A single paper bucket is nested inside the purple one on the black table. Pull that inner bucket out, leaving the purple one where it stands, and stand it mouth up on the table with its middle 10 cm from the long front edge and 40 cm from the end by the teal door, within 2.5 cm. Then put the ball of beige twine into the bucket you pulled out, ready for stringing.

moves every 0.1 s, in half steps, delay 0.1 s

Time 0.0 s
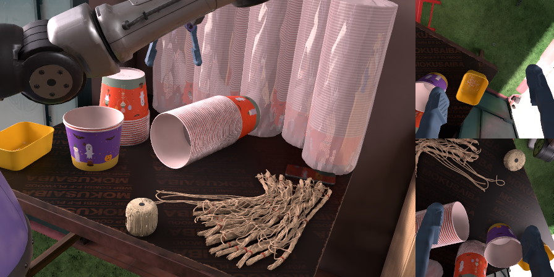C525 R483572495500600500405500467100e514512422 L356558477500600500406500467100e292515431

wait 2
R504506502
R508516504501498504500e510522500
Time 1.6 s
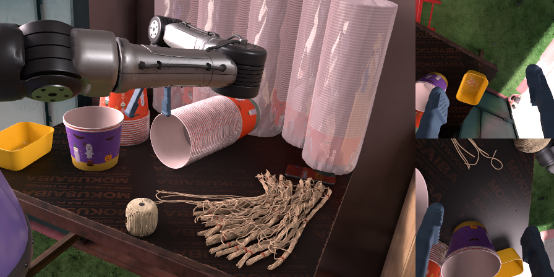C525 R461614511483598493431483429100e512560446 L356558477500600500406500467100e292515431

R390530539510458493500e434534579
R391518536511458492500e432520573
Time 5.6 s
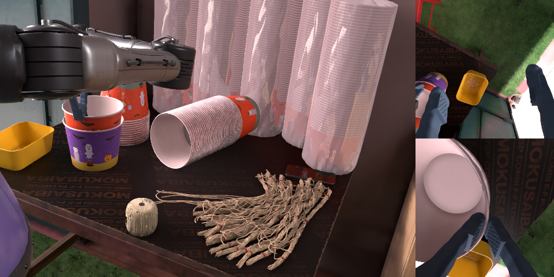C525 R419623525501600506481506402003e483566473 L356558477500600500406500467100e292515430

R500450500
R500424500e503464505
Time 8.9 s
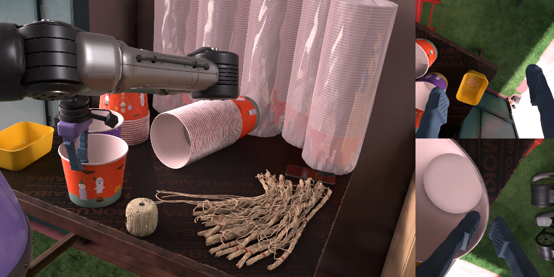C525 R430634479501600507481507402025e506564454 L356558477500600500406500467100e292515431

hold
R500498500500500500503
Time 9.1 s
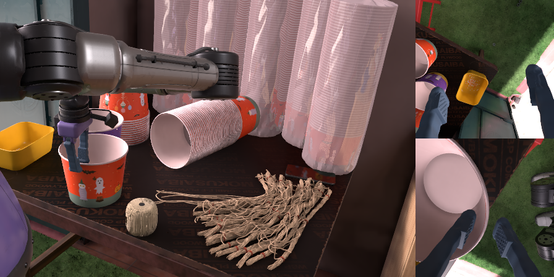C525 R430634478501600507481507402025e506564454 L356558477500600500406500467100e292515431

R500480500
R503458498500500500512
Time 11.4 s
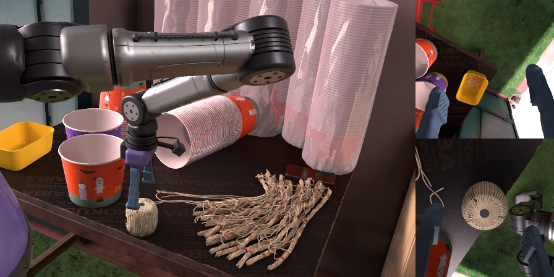C525 R469645464500600500481500402100e522544425 L356558477500600500406500467100e292515430

R500548500
R500540500500500500493
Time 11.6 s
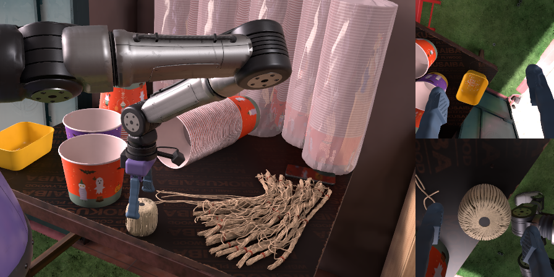C525 R469651464500600500481500402100e522547428 L356558477500600500406500467100e292515430

R500532500
R500528500
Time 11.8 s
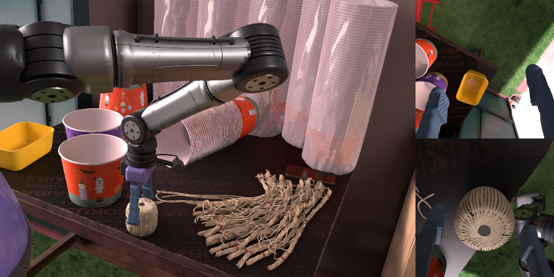C525 R469655464500600500481500402093e521549430 L356558477500600500406500467100e292515430

R500516500
hold
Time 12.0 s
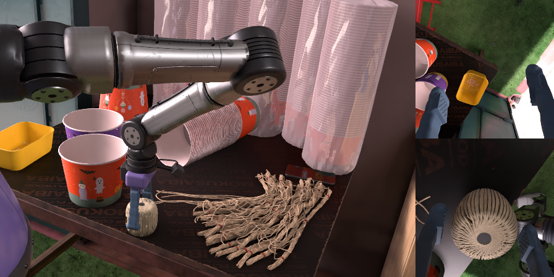C525 R469657464500600500481500402093e521550431 L356558477500600500406500467100e292515430

hold
R500500500500500500467
hold
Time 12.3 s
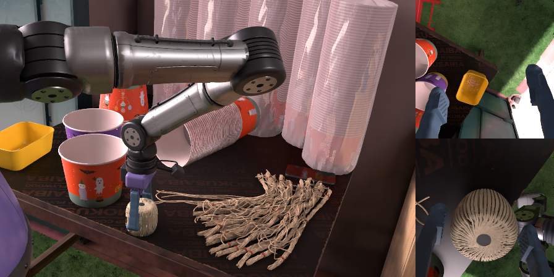C525 R469657464500600500481500402093e521550431 L356558477500600500406500467100e292515430

hold
hold
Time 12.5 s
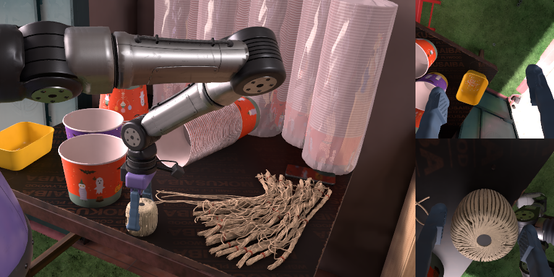C525 R469657464500600500481500402076e521550431 L356558477500600500406500467100e292515430

hold
hold
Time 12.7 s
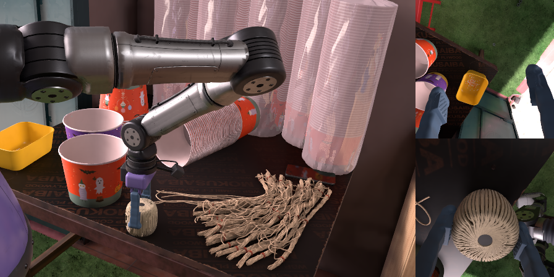C525 R469657464500600500481500402070e521550431 L356558477500600500406500467100e292515430

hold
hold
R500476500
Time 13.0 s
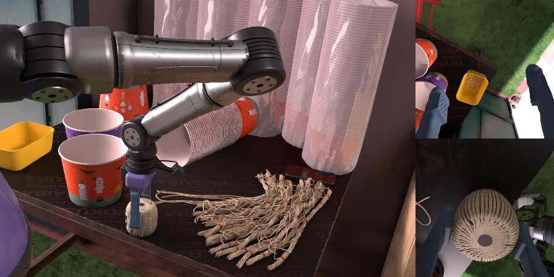C525 R469657464500600500481500402070e521550431 L356558477500600500406500467100e292515430

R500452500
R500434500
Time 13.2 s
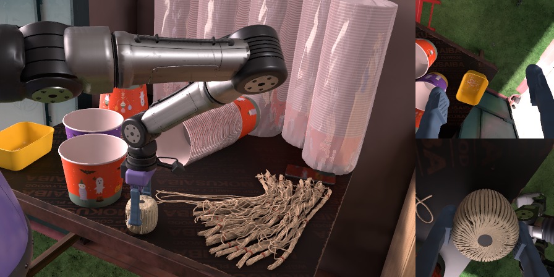C525 R469652464500600500481500402071e522547428 L356558477500600500406500467100e292515431

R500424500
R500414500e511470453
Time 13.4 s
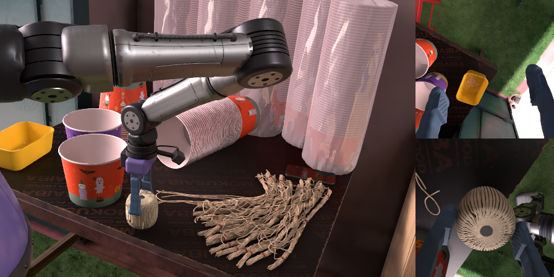C525 R469643464500600500481500402072e523543424 L356558477500600500406500467100e292515431

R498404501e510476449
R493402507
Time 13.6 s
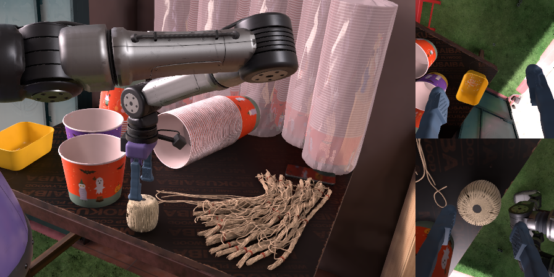C525 R469632464500600501481501402062e524540418 L356557477500600500406500467100e292515431

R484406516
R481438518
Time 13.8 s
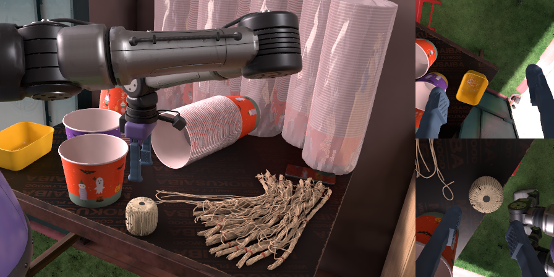C525 R468621465500600500481500402060e524539415 L356558477500600500406500467100e292515431

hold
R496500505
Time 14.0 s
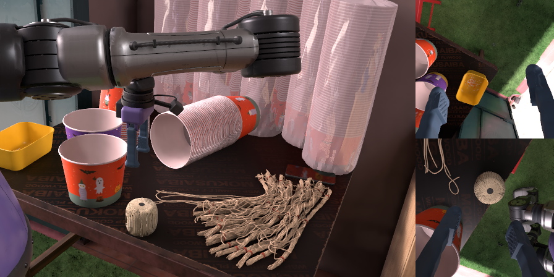C525 R466619467500600500481500402060e524540416 L356558477500600500406500467100e292515431

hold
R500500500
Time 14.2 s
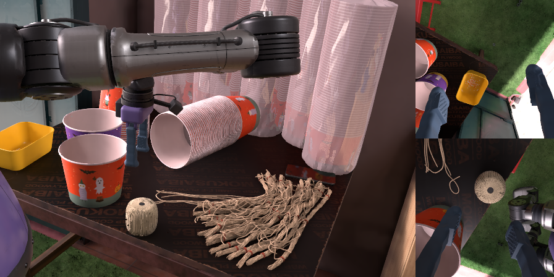C525 R466619467500600500481500402060e524540417 L356558477500600500406500467100e292515431

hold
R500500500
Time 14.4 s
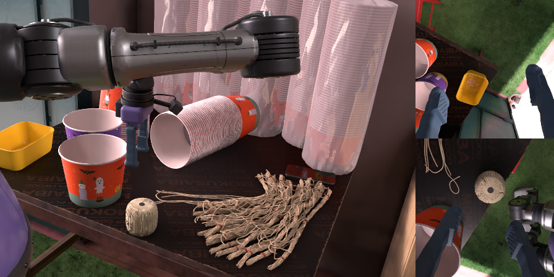C525 R466619467500600500481500402060e524540416 L356558477500600500406500467100e292515431

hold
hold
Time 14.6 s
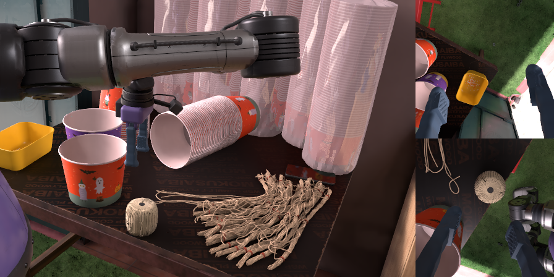C525 R466619467500600500481500402060e524540416 L356558477500600500406500467100e292515431

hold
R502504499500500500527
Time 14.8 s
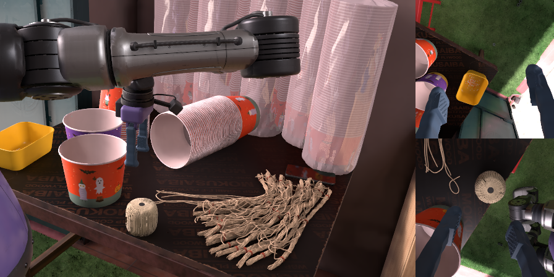C525 R466619467500600500481500402060e524540417 L356558477500600500406500467100e292515431

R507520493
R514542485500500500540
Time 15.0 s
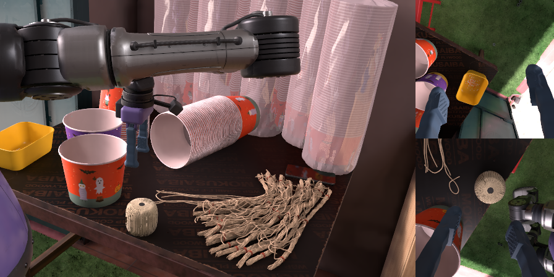C525 R467621466500600500481500402068e524540416 L356558477500600500406500467100e292515431

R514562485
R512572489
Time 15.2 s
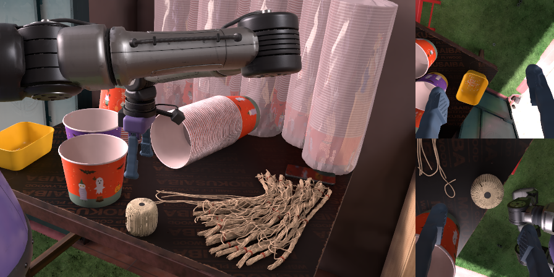C525 R469628464500600500481500402100e524539417 L356557477500600500406500467100e292515431

R507562495
R502544499
